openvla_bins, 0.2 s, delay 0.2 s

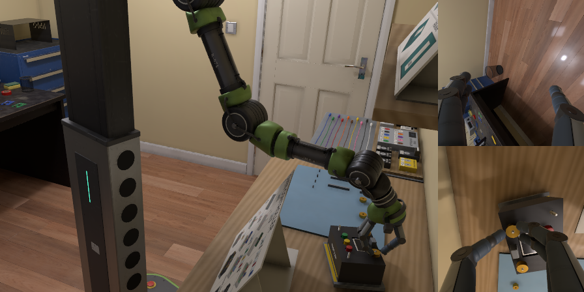R 416 269 1058, -3 91 41, -98 -11 18, 19, tips 0 -18 143, 12 17 145, -12 20 146. L -636 -127 1951, 2 40 92, -14 91 -39, 126, tips 0 75 145, 12 -74 147, -12 -74 147. Base. Camera 1620, 3 -91 -41

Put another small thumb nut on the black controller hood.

126 116 144 129 96 113 58 128 124 130 128 131 129 128 129 129 128 128 128 128 128 128 255 128 128 128 128 128 128 128 128 128 128 128 128
